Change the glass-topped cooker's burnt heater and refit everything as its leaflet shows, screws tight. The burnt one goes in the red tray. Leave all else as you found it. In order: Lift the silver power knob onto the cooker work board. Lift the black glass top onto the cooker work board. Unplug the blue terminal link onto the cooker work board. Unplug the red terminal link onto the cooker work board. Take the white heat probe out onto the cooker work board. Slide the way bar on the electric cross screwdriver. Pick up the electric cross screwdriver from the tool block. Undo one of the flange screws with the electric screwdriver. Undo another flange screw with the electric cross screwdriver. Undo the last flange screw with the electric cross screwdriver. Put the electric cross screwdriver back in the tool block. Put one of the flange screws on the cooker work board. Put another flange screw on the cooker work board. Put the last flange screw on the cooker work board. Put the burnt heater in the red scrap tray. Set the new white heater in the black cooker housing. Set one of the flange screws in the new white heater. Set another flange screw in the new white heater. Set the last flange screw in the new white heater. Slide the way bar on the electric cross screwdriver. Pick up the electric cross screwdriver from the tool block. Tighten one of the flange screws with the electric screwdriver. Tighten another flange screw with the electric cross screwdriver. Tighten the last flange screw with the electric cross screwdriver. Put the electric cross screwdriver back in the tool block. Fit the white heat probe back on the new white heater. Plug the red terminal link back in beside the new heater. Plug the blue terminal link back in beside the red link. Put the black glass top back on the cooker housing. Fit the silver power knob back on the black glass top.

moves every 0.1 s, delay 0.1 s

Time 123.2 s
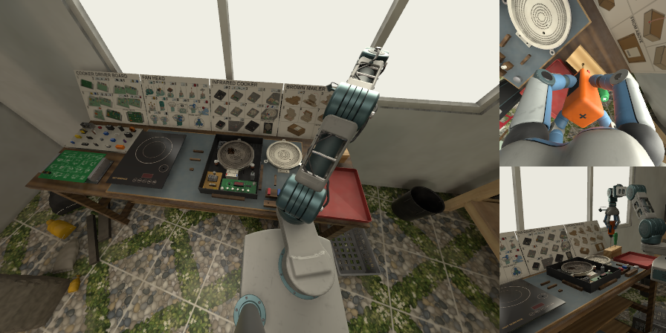C555 R599629397499600499600501500035t500472656i528500657m500526657r474500657e560564337 E503555

hold
hold
hold
R499504499501500499500
R499510497
R499513497e495503500
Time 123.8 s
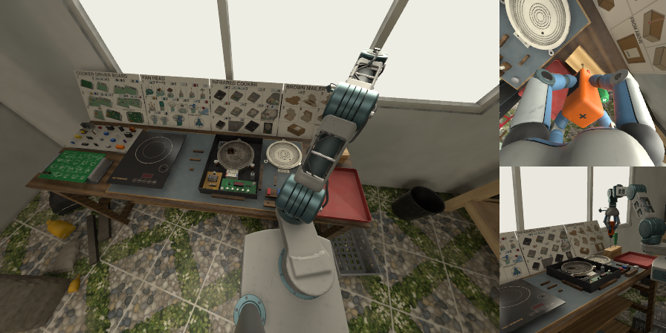C555 R598631397500600500600500501035t500472656i528500657m500526657r474500657e559564337 E503555

R500514499
R500518500
R500522500
R500522499
R499520500
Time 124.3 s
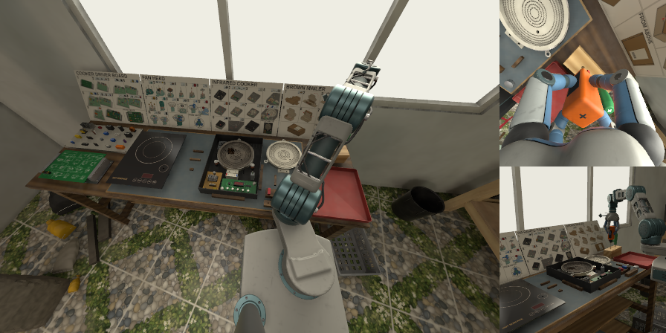C555 R598642397500600500600500501035t500472656i528500657m500526657r474500657e558566338 E503555

R499515500
R500511500
R500505500
R500501499
R500499499
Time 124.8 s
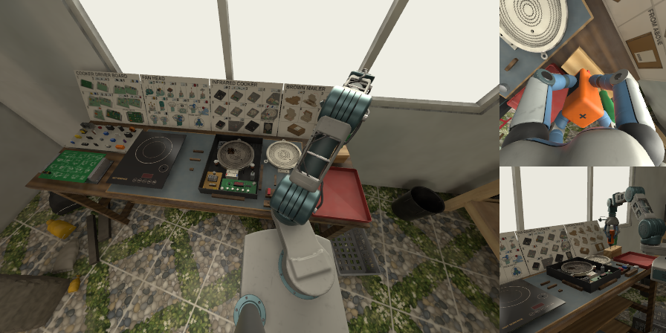C555 R598647397501600500600499501035t500472656i528500657m500526657r474500657e558567338 E503555

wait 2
R500500500t500515493i476500488m500476487r524500487
Rt500500499i499500500m500500501r500500501
Rt500498500i502500500m500502500r498500500
Rt500496500i504500500m500504500r496500500
R500500500t500490500i510500499m500512499r487500499
Rt500485501i515500500m500516499r482500499
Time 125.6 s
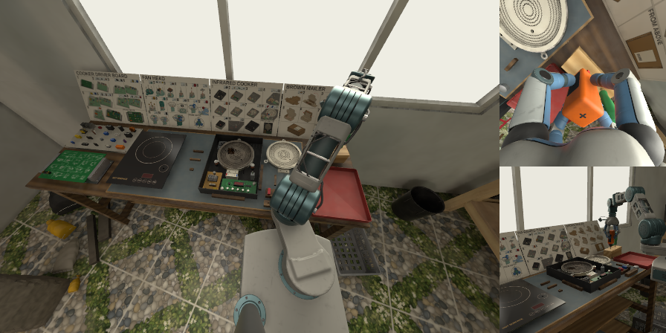C555 R598647397501600500600499501042t500468656i532500657m500530658r470500658e558567339 E503555

Rt500490501i510500500m500512500r488500500
Rm500506500
hold
hold
R500495500
R500487500
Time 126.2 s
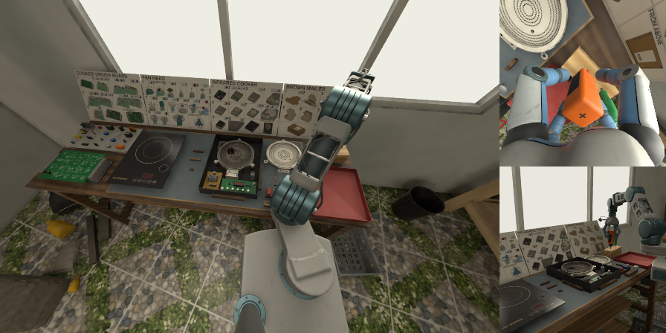C555 R598647397500600500600500501067t500456657i543500657m500543657r456500658e558567339 E503555

R500477500
R500468500
R500463500
R500463500
R500468500
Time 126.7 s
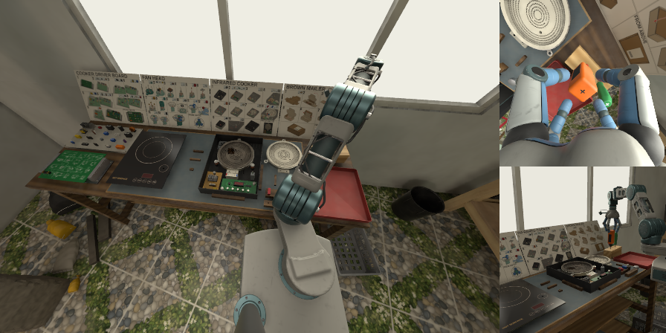C555 R598632397501600500600499501067t500456657i543500657m500543657r456500658e558564337 E503555

R500476500
R500486500
R500494500
hold
hold
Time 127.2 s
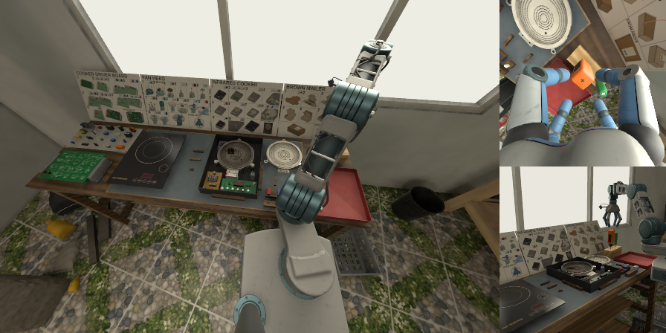C555 R598623397501600500600499501067t500456657i543500657m500543657r456500658e559563336 E503555

hold
Rt500498501i504500501m500503501r496500501
Rt500486504i521500503m500515504r479500503
Rt500469504i555500497m500532504r446500497
Rt500460500i571500484m500538501r430500484
Rt500465496i554500483m500537496r447500483
Ri529500484r471500485
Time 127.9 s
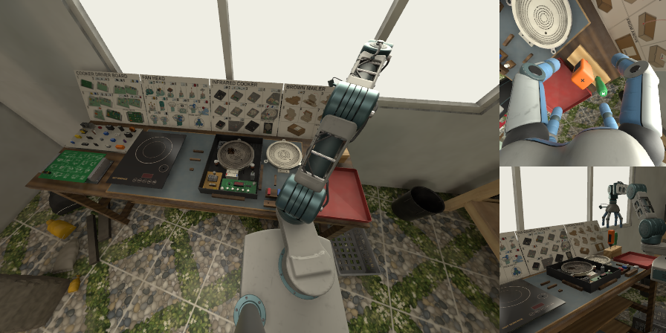C555 R598623397500600500600500501124t500427662i590500658m500570662r410500658e559563336 E503555

Ri513500490r486500490
Ri509500493r491500492
hold
R498500497500495500500t500512500m500488500
R494501492500487500500
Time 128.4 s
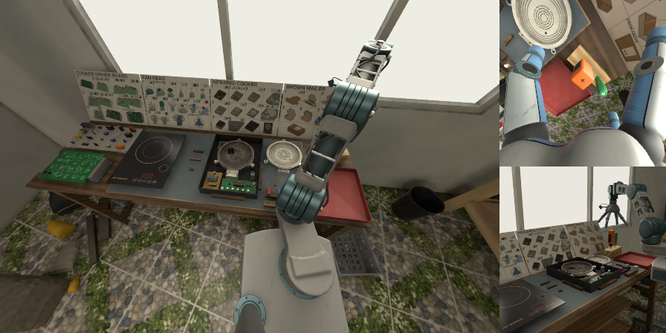C555 R598623397500600500600500501160t500407658i623500639m500593657r377500639e559563336 E503555

R489501487500479500500t500511500m500488500
R485501483500473500500t500510499m500489499
R484501481500470500500t500511500m500489500
R484501480499469500500t500511500m500488500
R484501480499469500500t500512500m500488500
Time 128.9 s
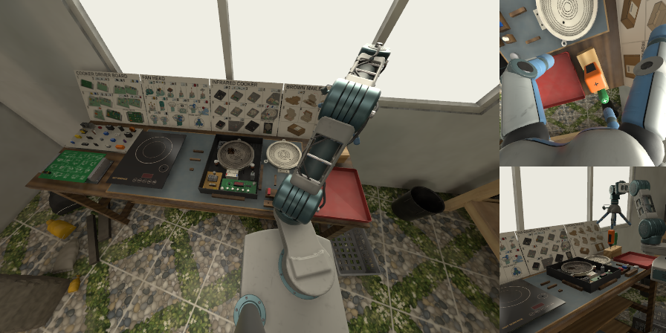C555 R592624390500600501592499540130t500426658i624500638m500575657r376500638e553557329 E503555

R483502480499469500500t500511500m500488500
R483502480499469500500t500511500m500488500
R484501481499469500500t500512500m500488500
R484501481499469500500t500512500m500488500
R484501480499469500500t500512497m500488500
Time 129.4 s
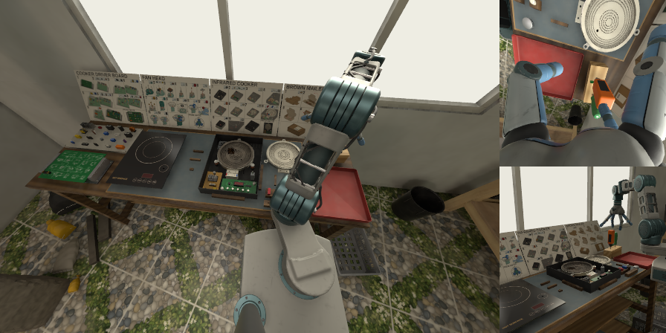C555 R583625378501600500550499587091t500446658i624500638m500556658r376500638e543551317 E503555

R483502480499469501500t500512486m500488491e483495484
R483503483500469501500t500511479m500488482
R481504485500470500500t500512475m500486471
R480506487500470499500t500511482m500488477
R477508491500469499500t500511491m500489486
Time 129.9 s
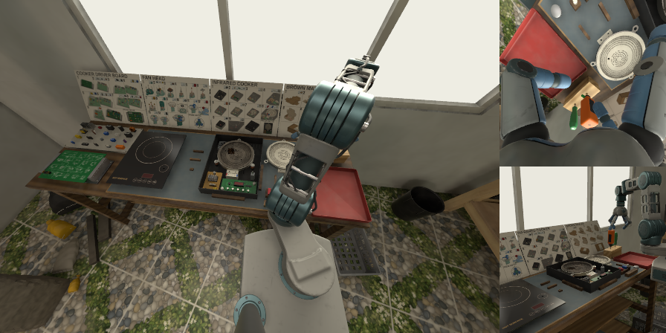C555 R574627370500600501501499600055t500464637i624500638m500538642r376500638e536549310 E503555

R475510494500469500500t500510497m500490495
R473511496500469500500t500510499m500488498
R471513499501469500500t500505500m500494500
R469515502502469500500t500504500m500495500
R468516505502469500500t500501500m500498499
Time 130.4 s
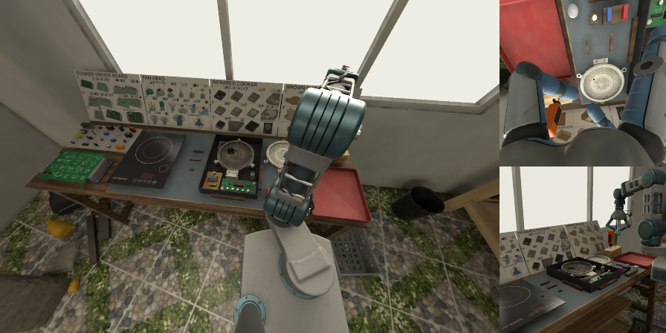C555 R561632367500600502446498584023t500479627i624500638m500522628r376500638e529548303 E503555

R467517505502469499500t500503497i497500502m500495496r502500502
R467517505502470499500t500501499i499500500m500498498r501500500
R467517505502470500500t500503498i497500503m500496497r503500502
R468517506502469500500t500500501i501500499m500500501r499500499
R468517506502469500500t500501500i498500502m500498500r502500501
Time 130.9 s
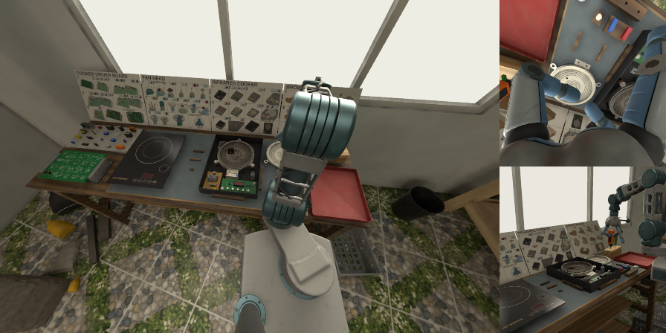C555 R543641370499600505409497541017t500482626i622500639m500518625r378500640e526548302 E503555

R467517505502469500500t500499502i502500498m500502503r498500498
R467516505503469500500
R468517506503470500500t500499501
R468517506502470500500
R467517506502469500500e491503513
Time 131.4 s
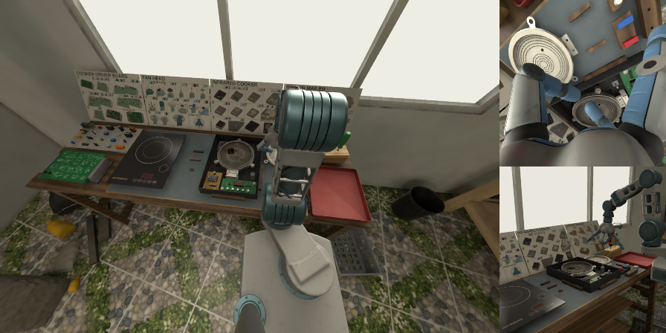C555 R524652373495600508402497478018t500482627i624500638m500519627r377500638e524548308 E503555

R467517506503469500500
R467517505503470500500
R470521505502471500500
R473528505502474500500
R480532504502481500500
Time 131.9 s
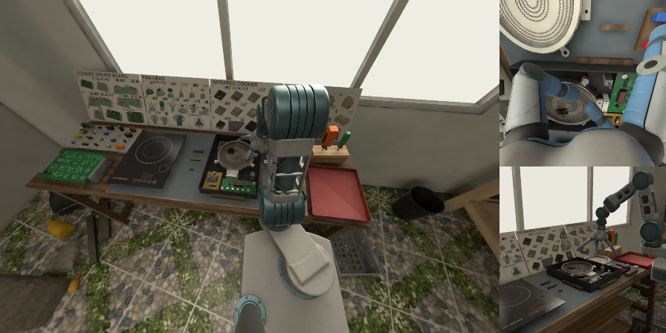C555 R508660376492599507426499433018t500482627i624500638m500519628r376500638e520550315 E503555

R489529502501490500500
R497520500
R500509500501500500500
hold
hold
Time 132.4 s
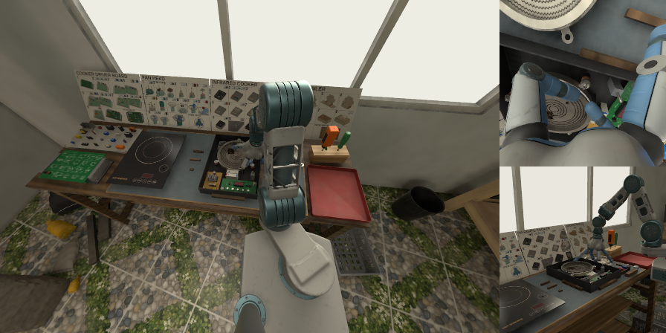C555 R503673377491599507440500420018t500482627i624500638m500519628r376500638e517554325 E503555

hold
R501507499
R501514498
R500517499
R500515500
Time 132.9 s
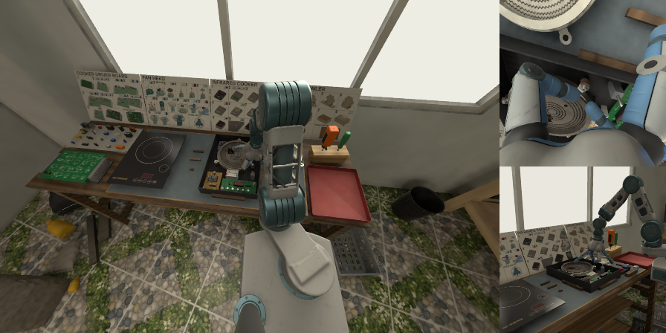C555 R503676376491599507440500420018t500482627i624500638m500519628r376500638e517555326 E503555

R500512500
R501509499
R500505499
hold
R500500500
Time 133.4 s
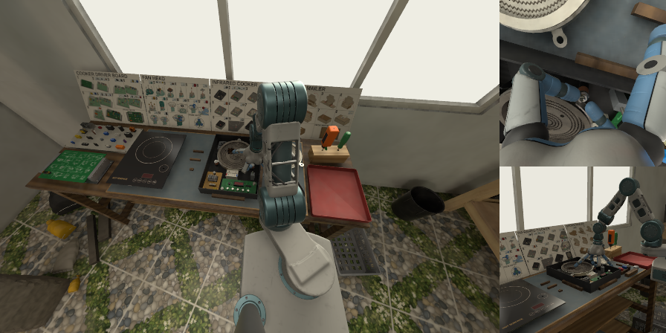C555 R503682376491599507439500420018t500482627i624500638m500519628r376500638e516558331 E503555

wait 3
R500499500t500505500m500495500
hold
Rt500505500m500495500
Rt500505500m500495500
Rt500505500m500495500
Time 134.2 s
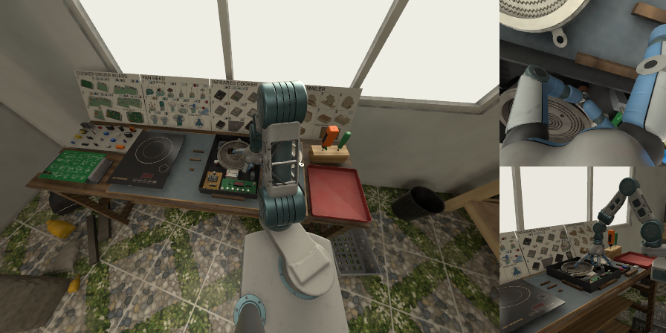C555 R503681376491599508439500420008t500487627i624500638m500514628r376500638e516558330 E503555

Rt500501500m500495500
Rt500501499m500498499
Rt500503497i496500503m500496496r503500503
Rt500505496i493500506m500495495r506500505
Rr507500506
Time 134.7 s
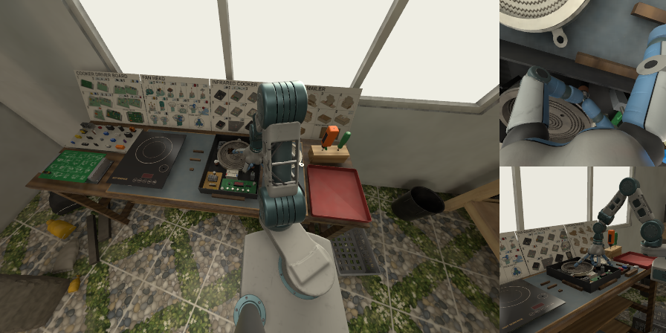C555 R503681376491599508439500420004t500488628i622500639m500511628r378500639e516558330 E503555

Rt500503498i493500505m500496497r507500505
Ri493500505r507500505
Ri493500505r507500505
hold
R500500500i496500503
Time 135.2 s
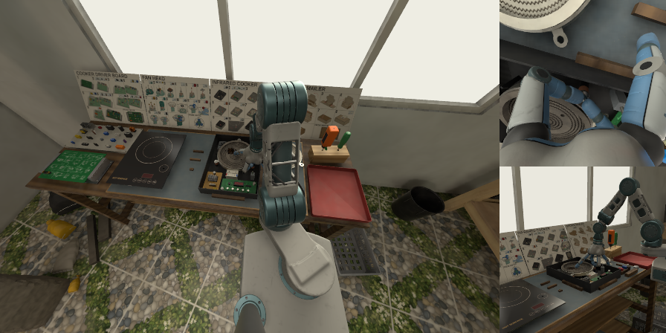C555 R503681376490599508439500420003t500489628i611500648m500511628r386500646e516558330 E503555

R500497500i496500503r506500504
R500496500
hold
Rr504500502
hold
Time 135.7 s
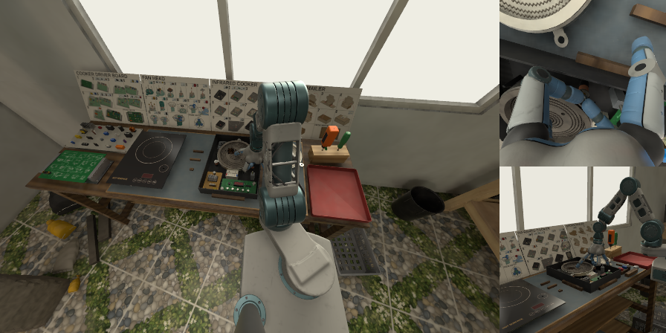C555 R503680376491599508439500420003t500489628i608500651m500511628r390500649e517557330 E503555

hold
R499502500
R499504500r500500501
Rt500500498i504500497m500499498r498500499
Rt500496499i512500492m500504499r491500494
Rt500493500i514500490m500507500
